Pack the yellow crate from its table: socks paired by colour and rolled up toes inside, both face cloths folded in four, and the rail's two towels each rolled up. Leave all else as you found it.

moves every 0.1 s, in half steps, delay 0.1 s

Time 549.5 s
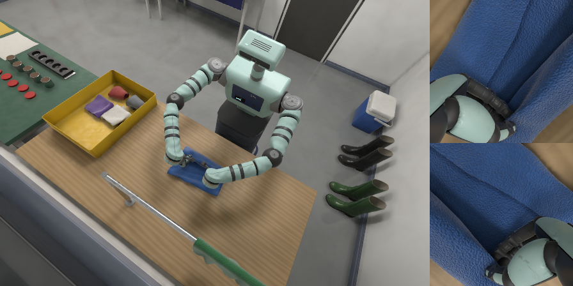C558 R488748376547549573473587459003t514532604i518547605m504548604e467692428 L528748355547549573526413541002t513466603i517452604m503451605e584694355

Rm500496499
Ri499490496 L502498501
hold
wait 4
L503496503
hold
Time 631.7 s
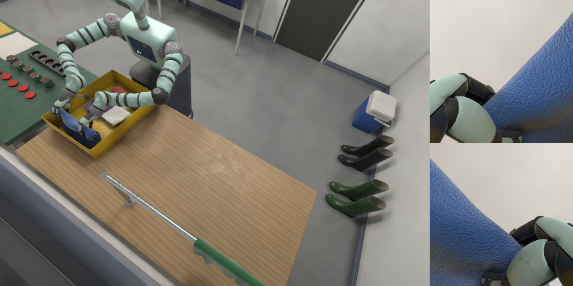C558 R312733424478591464452458423019t513523604i517555605m504555605e299694525 L350733400478591464548542577021t513478605i518445605m504445605e446694437

R511514516 L510512514
R512518520504500499500 L512518520504500499500
R512520520506500498500e499506502 L512522521503500497500
R514524519505500496500e500506500 L512524520503500497500
R511524518505500496500 L511524518505500496500e500506500
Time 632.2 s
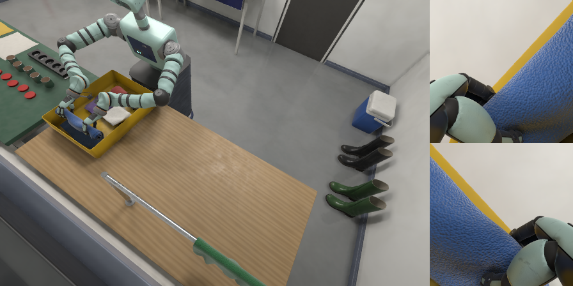C558 R314739429479592467451462422019t513523604i517555605m504555605e298697526 L352740405479592467549539578021t513478605i518445605m504445605e448697437

R508522514505500496500 L510522514507500496500
R507522510507500496500 L507522510509500495500
R507522509509500495500 L505522509509500495500
R506520507509500493500 L504520507509500493500
R504516505510500493500 L504516505509500493500
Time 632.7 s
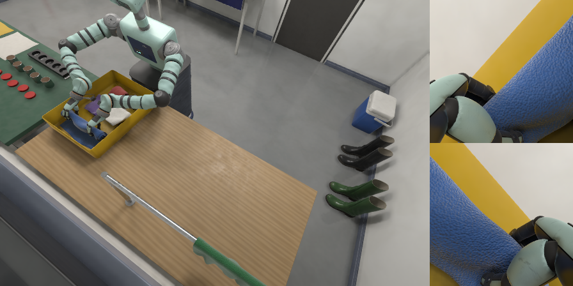C558 R316747431484595474450469419019t513523604i517555605m504555605e298699526 L354747407484595474550531581021t513479605i518445605m504445605e447699437

R501510504512500492500 L503510503512500492500
R500506500516500489500 L500506500518500489500
R496504495521500488500 L496504495519500486500
R496504493523500485500 L496504493521500486500
R493504491521500486500 L495502491521500486500
